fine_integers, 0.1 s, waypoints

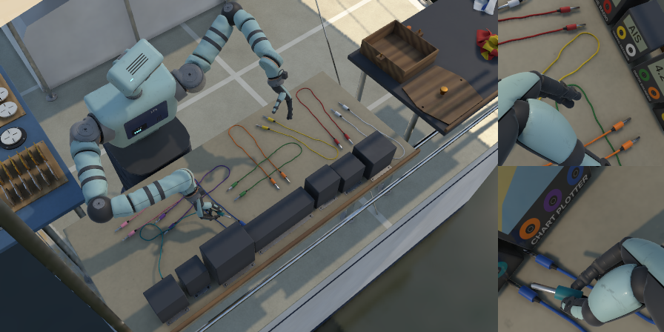R 561 18 69, 43 73 -53, 29 -67 -68, 2, tips 13 30 104, 13 51 104, 6 38 53. L 438 422 218, 56 -66 -50, -17 -68 71, 81, tips 13 10 103, 18 -89 104, 3 -90 105. Base. Camera 1291 -337 1628, -44 31 -84, 61 79 -3
56098,1842,6856,-22067,-1046,-6744,201,1292,2974,10386,1307,5113,10448,574,3759,5289,43833,42192,21822,21937,1027,7750,8060,1273,1035,10331,1781,-8907,10425,347,-8958,10524,0,0,0

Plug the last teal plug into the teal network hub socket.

56133,2983,6567,-21788,-5,-6888,0,1393,3855,10095,1418,4269,10179,573,3767,5290,43864,42117,21839,21930,1024,7751,8060,1271,1034,10331,1781,-8905,10425,347,-8954,10525,18,-1,0
